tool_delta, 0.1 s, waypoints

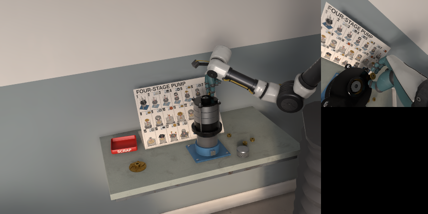R 175 600 1391, -2 100 -1, -12 0 99, 27, tips 15 26 125, 23 67 125, 7 68 125, -10 40 66, -22 39 59. Base. Camera 880, -4 43 90, 100 9 0

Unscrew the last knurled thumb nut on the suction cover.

R501499500499498569499t500501499i500500500m500500500r500500501l500500500 B500501500
